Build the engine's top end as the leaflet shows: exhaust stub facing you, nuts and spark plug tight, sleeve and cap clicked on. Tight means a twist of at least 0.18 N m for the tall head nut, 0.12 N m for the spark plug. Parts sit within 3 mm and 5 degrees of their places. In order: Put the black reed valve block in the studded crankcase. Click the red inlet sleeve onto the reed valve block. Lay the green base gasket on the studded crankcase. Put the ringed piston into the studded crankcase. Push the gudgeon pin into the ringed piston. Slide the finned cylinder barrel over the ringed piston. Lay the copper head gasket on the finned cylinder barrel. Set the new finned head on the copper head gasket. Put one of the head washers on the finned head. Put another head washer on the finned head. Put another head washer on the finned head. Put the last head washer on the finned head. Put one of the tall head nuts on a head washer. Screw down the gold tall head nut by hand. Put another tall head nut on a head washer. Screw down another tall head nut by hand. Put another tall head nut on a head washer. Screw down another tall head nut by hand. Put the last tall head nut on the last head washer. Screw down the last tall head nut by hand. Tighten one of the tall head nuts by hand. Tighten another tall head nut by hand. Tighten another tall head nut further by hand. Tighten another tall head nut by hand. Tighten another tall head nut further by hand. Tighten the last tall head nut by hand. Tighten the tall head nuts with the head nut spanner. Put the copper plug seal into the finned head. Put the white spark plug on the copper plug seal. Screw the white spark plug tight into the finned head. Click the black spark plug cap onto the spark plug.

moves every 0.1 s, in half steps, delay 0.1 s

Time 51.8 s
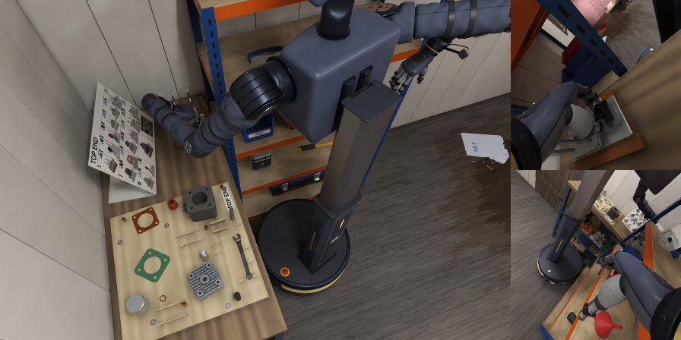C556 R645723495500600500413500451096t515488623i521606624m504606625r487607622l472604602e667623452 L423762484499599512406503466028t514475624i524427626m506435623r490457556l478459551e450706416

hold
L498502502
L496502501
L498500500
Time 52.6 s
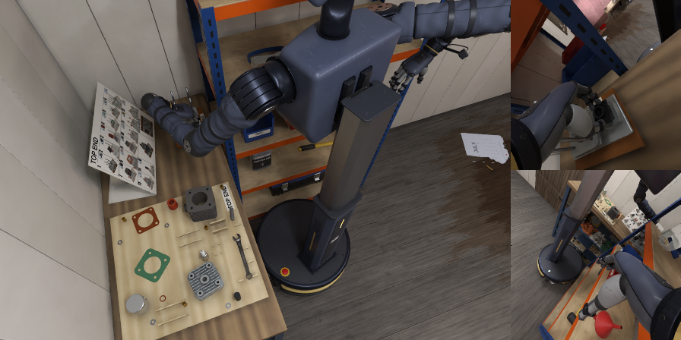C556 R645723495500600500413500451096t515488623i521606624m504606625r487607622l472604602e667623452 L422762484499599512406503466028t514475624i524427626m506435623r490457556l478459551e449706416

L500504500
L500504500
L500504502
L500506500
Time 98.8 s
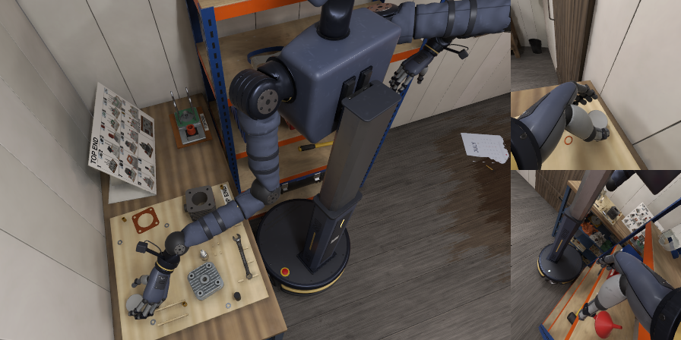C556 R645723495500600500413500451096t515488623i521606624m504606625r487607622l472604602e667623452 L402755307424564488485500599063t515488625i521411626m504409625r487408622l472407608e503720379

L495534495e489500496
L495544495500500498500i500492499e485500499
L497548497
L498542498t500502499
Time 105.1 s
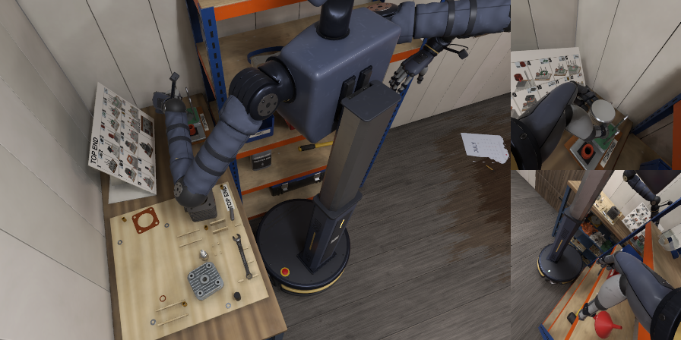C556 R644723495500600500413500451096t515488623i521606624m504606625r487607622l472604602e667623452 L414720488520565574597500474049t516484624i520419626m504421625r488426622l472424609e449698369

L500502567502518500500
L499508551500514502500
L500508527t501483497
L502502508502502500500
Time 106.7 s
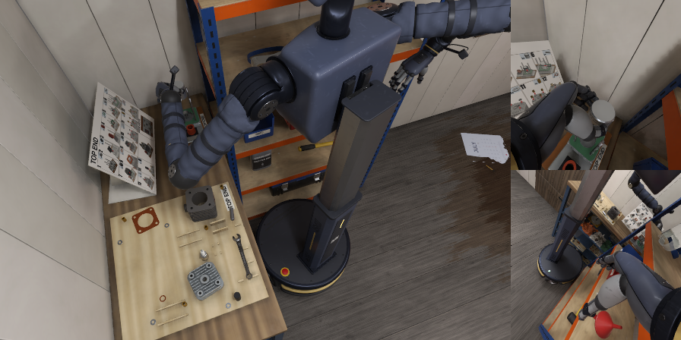C556 R645723495500600500413500451096t515488623i521606624m504606625r487607622l472604602e667623452 L414727504529564571592500462049t515484624i521419626m503422625r488426622l472424609e444699382

L502538500
L500536498
L500536498
L500538500
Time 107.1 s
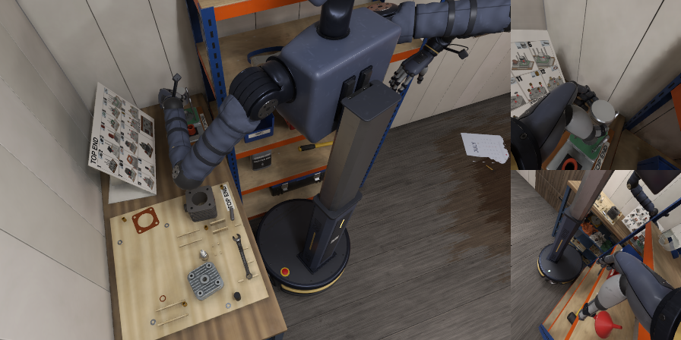C556 R645723495500600500413500451096t515488623i521606624m504606625r487607622l472604602e667623452 L414735504529564571592500462049t515484624i520419625m503422625r488426622l472424609e446702383

L500536500
L500536500
L500536500
L500530500
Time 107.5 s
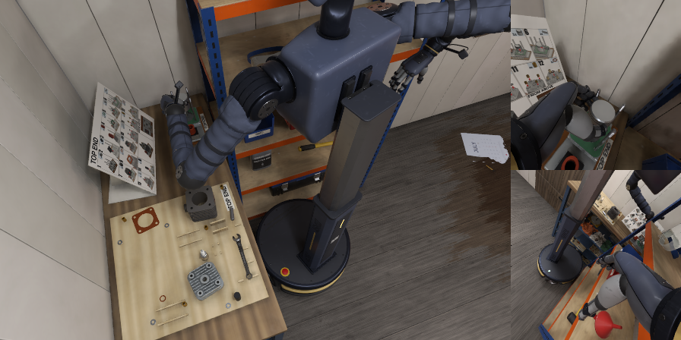C556 R645723495500600500413500451096t515488623i521606624m504606625r487607622l472604602e667623452 L414743504530564571592500462049t515484624i520419625m503422625r488426622l472424609e448704384

L500522498
L502512498
L502504500t502487498m501502499
hold
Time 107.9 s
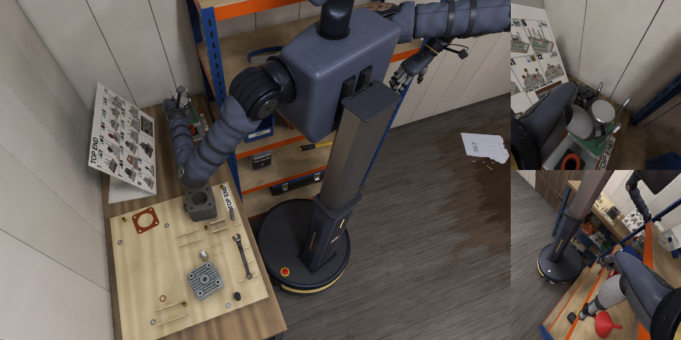C556 R645723495500600500413500451096t515488623i521606624m504606625r487607622l472604602e667623452 L414748504529564571592500462049t515484624i520419625m503422625r488426622l472424609e449705385

hold
Lt502484498i500512499m500503500
Lt502483498
Li500513499m500504500
Lt502484497
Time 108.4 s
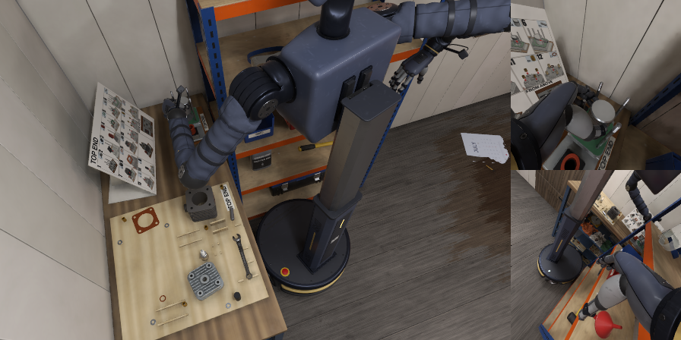C556 R645723495500600500413500451096t515488623i521606624m504606625r487607622l472604602e667623452 L414748504529564571592500462049t515484624i520419625m504421625r488426622l472424609e449705385

Lt502486498i500511499m500503500
Lt501488498i500509499
Lt501491498i500508499m500502499
L500504498t501492499
L500508498t502491499i500509499
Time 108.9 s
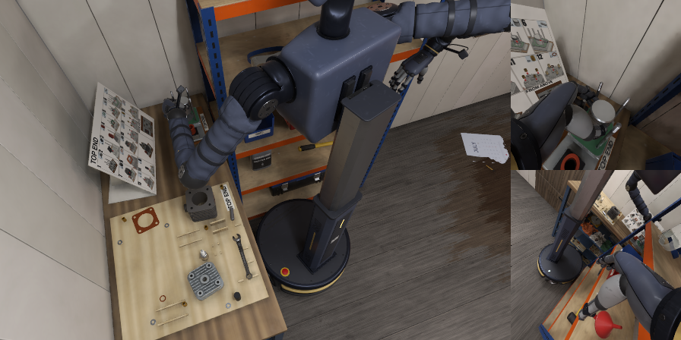C556 R645723495500600500413500451096t515488623i521606624m504606625r487607622l472604602e667623452 L414748504529564571592500462049t515484624i521419626m504421626r488426622l472424609e449705385

L500510498t502485498i500511499m500502500
L500510500t503479496i500513498m500504499
L500510500
L500512500t502481497i499514498r500501500l500501500
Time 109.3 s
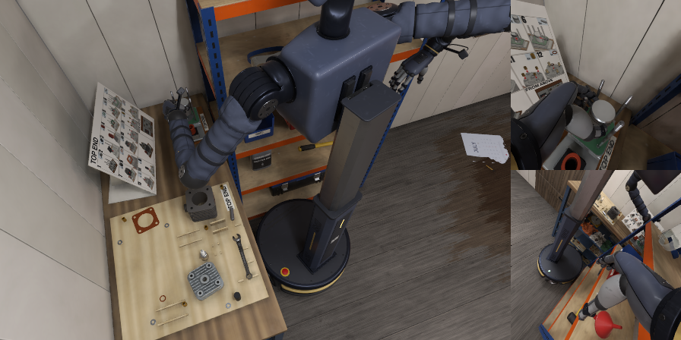C556 R645723495500600500413500451096t515488623i521606624m504606625r487607622l472604602e667623452 L414750503529564571592500462049t515484624i521420625m504422625r488426622l472424609e450705386

L500510498t502484498i499512499m501503500
L500510498t502485498i500511499
L500510500t502487498
L500510500t502488499i500510499m500503500
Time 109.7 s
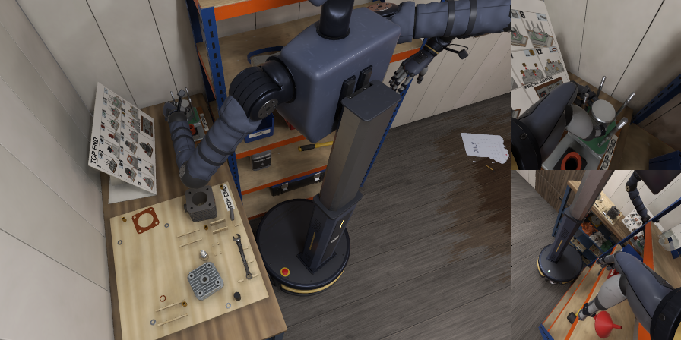C556 R645723495500600500413500451096t515488623i521606624m504606625r487607622l472604602e667623452 L414753503529564571592500462048t515483624i521419625m504422625r488427622l472425609e450706386

L502510500t502489499
L502510500t502490499m500502500
L500512500t502491499i499508499
L500510500t502492499m500501500
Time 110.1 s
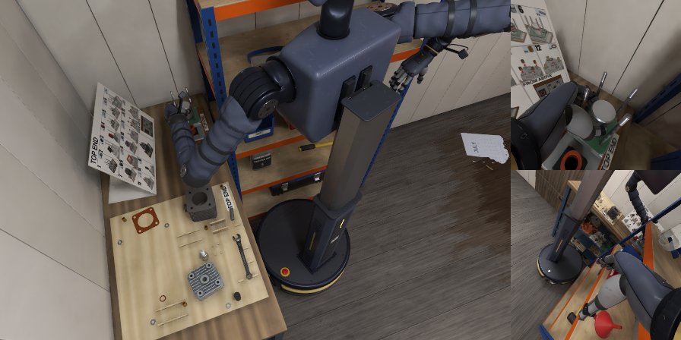C556 R645723495500600500413500451096t515488623i521606624m504606625r487607622l472604602e667623452 L414755504529564571592500462048t515484625i521419626m504422626r488427622l472425609e451706387

L500510500t502493499i499507499
L500510498
L500510498t501491499i500508500
L500510500t501488498i500509499
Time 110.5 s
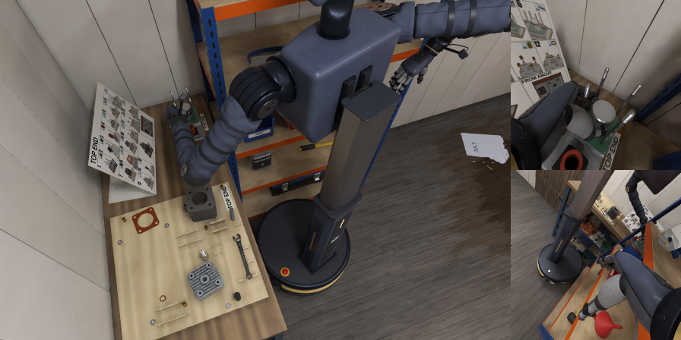C556 R645723495500600500413500451096t515488623i521606624m504606625r487607622l472604602e667623452 L414758504529564571592500462049t516485625i520420625m504422626r488427622l472425609e451707388

L502512500t500491499i500507499m500502499
L502516500t499493499i500505499m500501499
Lt499495500i500505500
Lm500499500
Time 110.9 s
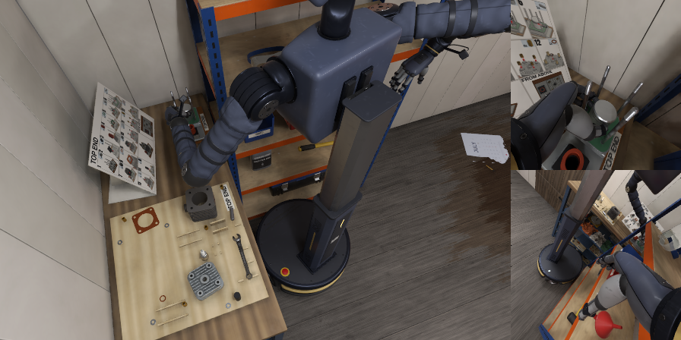C556 R645723495500600500413500451096t515488623i521606624m504606625r487607622l472604602e667623452 L414759503529564571592501462047t516484624i521420625m504424625r488427622l472425609e451707388

Lt499494500i500506500
Lt499492499m500501500
Lm500501500
Lt500494499
Lt500495499i500505499
Lt500496500i500504500m500499501
hold
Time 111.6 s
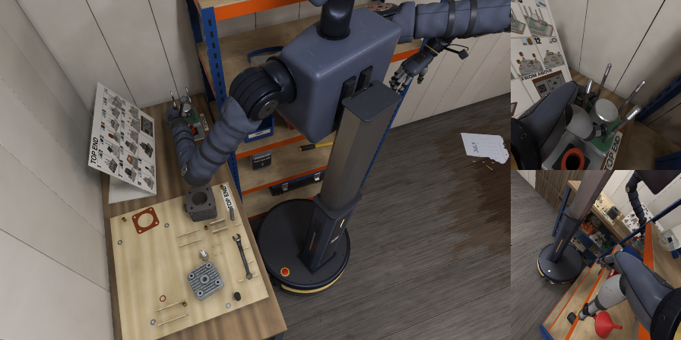C556 R645723495500600500413500451096t515488623i521606624m504606625r487607622l472604602e667623452 L414760503529564571592500462048t516484624i521420625m504423625r488427622l472425609e451707389

Lt500493500i500506500m500501500
Lt500492499
L500500500500500500500t500494499i500505499m500501499
Lt500494499
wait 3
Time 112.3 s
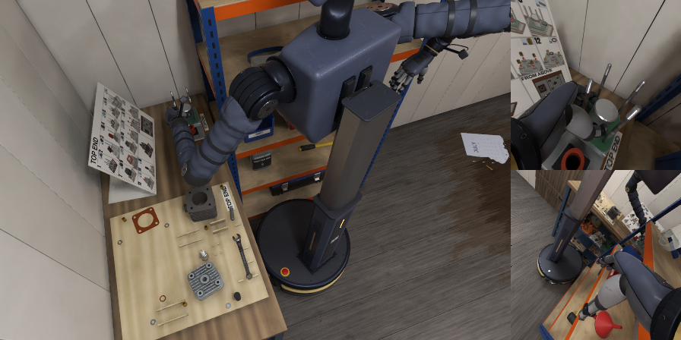C556 R645723495500600500413500451096t515488623i521606624m504606625r487607622l472604602e667623452 L414760503529564571592500462047t515484624i521420625m504423625r488427622l472425609e451707388

L500500500
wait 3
Lt500496500i500504500
Lt500499500i500501500
Lt500501500i500499500m500499500r500499500l500499500
Lt500502500i500498500m500497500r500497500l500497500
Lm500498500
hold
Lt500501500m500499500r500499500l500499500
Li500502500r500495500l500495500
hold
Li500501500
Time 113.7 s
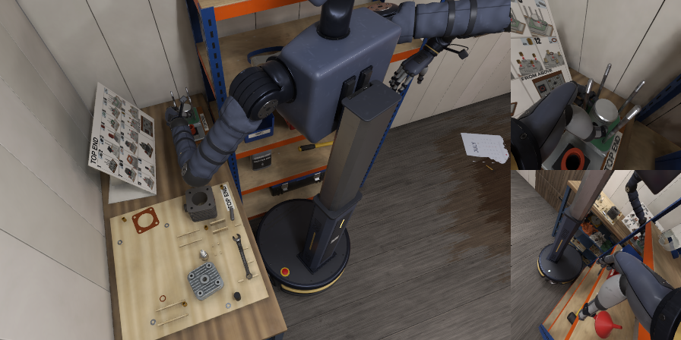C556 R645723495500600500413500451096t515488623i521606624m504606625r487607622l472604602e667623452 L414760503529564571592500462052t515486624i521419625m504421625r488423622l472421609e451707388

Li500501500
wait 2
L499504494
L496510491
L496514491
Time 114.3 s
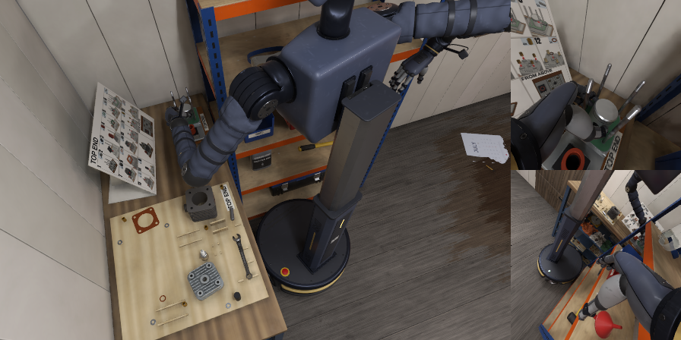C556 R645723495500600500413500451096t515488623i521606624m504606625r487607622l472604602e667623452 L414760503529564571592500462052t515487624i521419625m504420625r487419622l472417609e451707388

L497512497
L500508498
hold
hold
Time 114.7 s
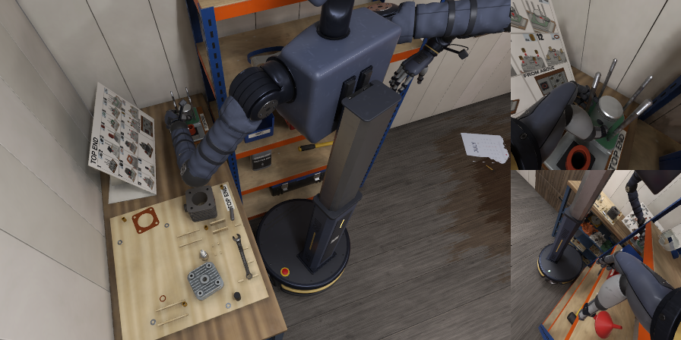C556 R645723495500600500413500451096t515488623i521606624m504606625r487607622l472604602e667623452 L413762502529564571592500462052t515487624i521420625m504420625r487419622l472417609e450706388

hold
Lm500506501
hold
hold
hold
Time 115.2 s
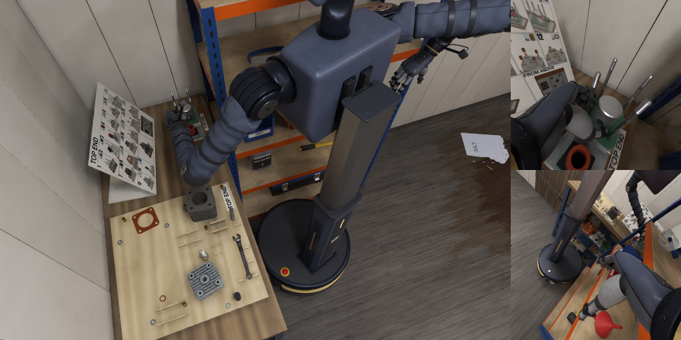C556 R645723495500600500413500451096t515488623i521606624m504606625r487607622l472604602e667623452 L413762502529564571592500462049t515487624i521420625m504425626r487419622l472417609e451706388

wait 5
L502500502
hold
L504500501
L505500503m501500499
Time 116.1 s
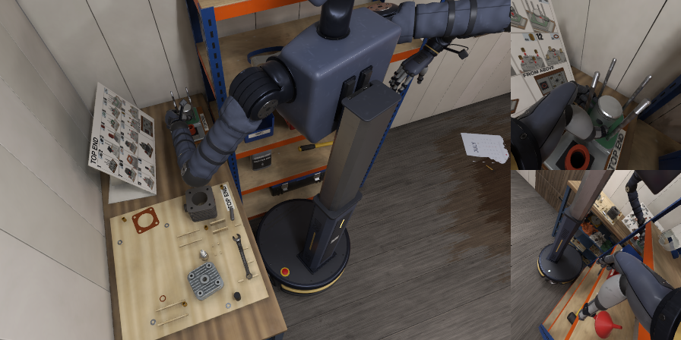C556 R645723495500600500413500451096t515488623i521606624m504606625r487607622l472604602e667623452 L413762502529564571592500462049t515487624i521420625m504426626r487419622l472417609e451707388

L505502503
L502500502
Lm500502500
Lm499503500
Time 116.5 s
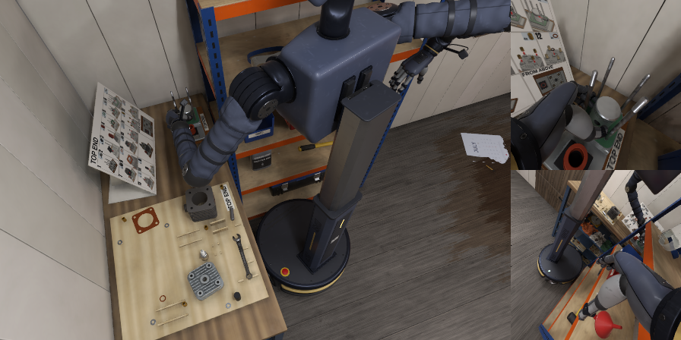C556 R644723495500600500413500451096t515488623i521606624m504606625r487607622l472604602e667623452 L414762502529564571592500462049t515487624i521420625m504425625r487419622l472417609e452707388

Lm499504500
L502500502m499505500
Lm500505500
Lm501506499
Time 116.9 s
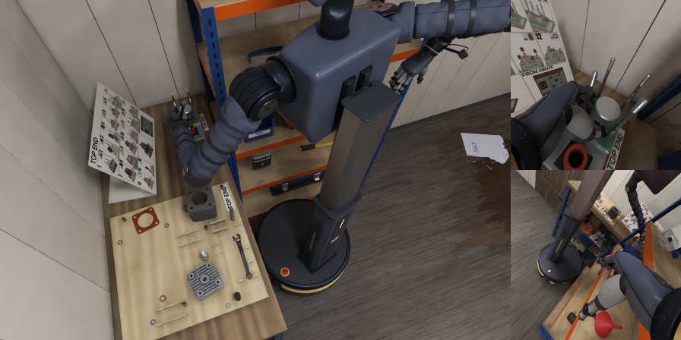C556 R644723495500600500413500451096t515488623i521606624m504606625r487607622l472604602e667623452 L414762502529564571593500462049t515487624i521420625m503426626r487419622l472417609e452707388

Lm502506498
L502500500m503505498
L500502498m502505497
L495502497m501504498
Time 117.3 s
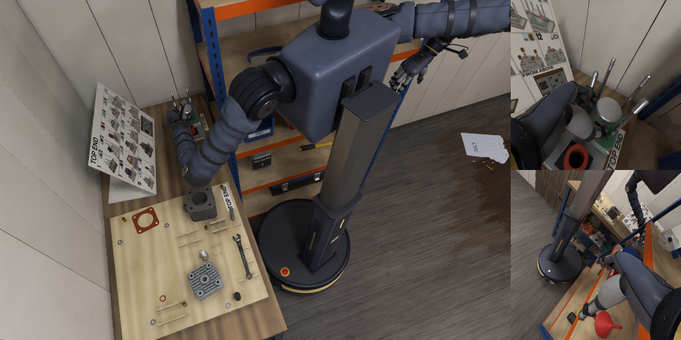C556 R644723495500600500413500451096t515488623i521606624m504606625r487607622l472604602e667623452 L414762502529564571593500462048t515487624i521420625m505427625r487419622l472417609e452707388

L495500495m499502499
Lm498500500
Lm496497502
L500500500m498497502
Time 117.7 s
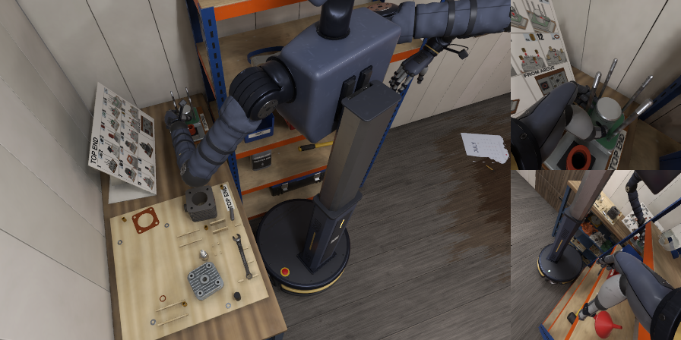C556 R645723495500600500413500451096t515488623i521606624m504606625r487607622l472604602e667623452 L413762501529564571592500462048t515487624i521420625m504429624r487419622l472417609e450706388

Lm500498501
hold
Lm501500500
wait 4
L493470487m500494500
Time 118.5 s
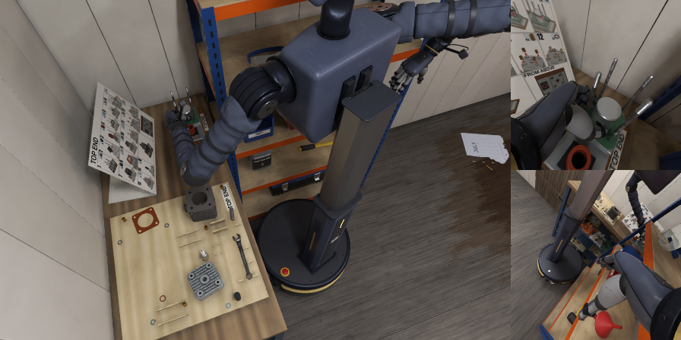C556 R645723495500600500413500451096t515488623i521606624m504606625r487607622l472604602e667623452 L413762501529564571592500462049t515487624i521420625m504426626r487419622l472417609e450706388

L489438476
L491414479
L498400490
L500394498
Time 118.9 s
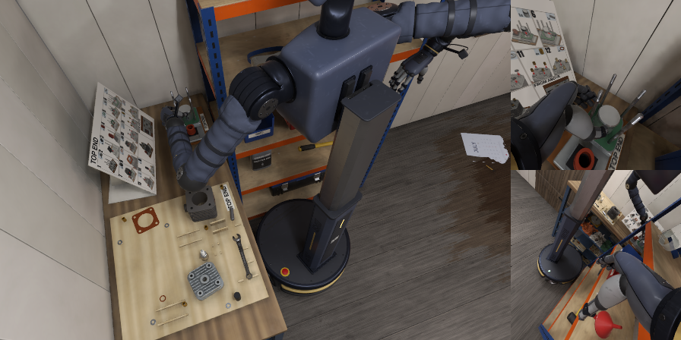C556 R645723495500600500413500451096t515488623i521606624m504606625r487607622l472604602e667623452 L411751498529564571593500462052t515487624i521420625m504420626r487419622l472417609e449703381

L500394502e469466480
L500392502500502500500e464460485
L498392500498504500500
L498392498498506500500
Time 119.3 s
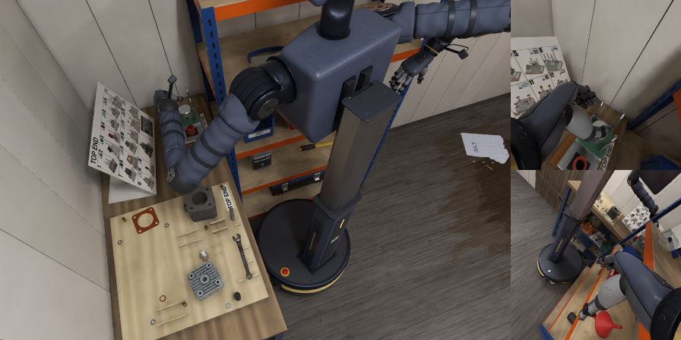C556 R645723495500600500413500451096t515488623i521606624m504606625r487607622l472604602e667623452 L411728498529564571592500462052t515487624i521420625m504420626r487419622l472417609e443696377

L496392499500508500500
L495392497498514500500
L494396493494520501500
L495420487493528504500
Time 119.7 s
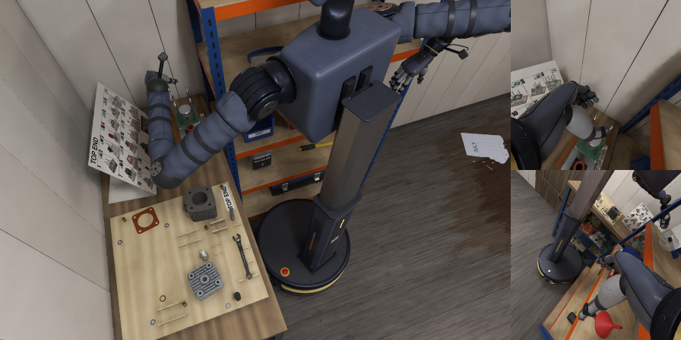C556 R645723495500600500413500451096t515488623i521606624m504606625r487607622l472604602e667623452 L411704497533565568590500456052t515487624i521420625m504420626r487419622l472417609e434685375

L495446478493534504500
L498472470493536504500
L501494467493536506500
L505512464495536505500
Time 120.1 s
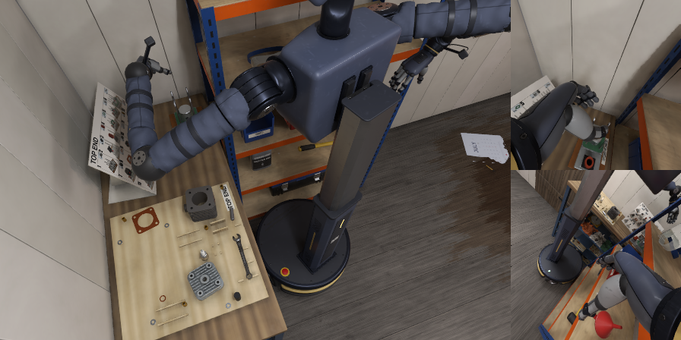C556 R645723495500600500413500451096t515488623i521606624m504606625r487607622l472604602e667623452 L411691492546570555577499436052t515487624i521420625m504420626r488419622l472417609e427672373

L508524461495536507500
L512534459493536508500
L514538458493536508500
L515542454494536509500
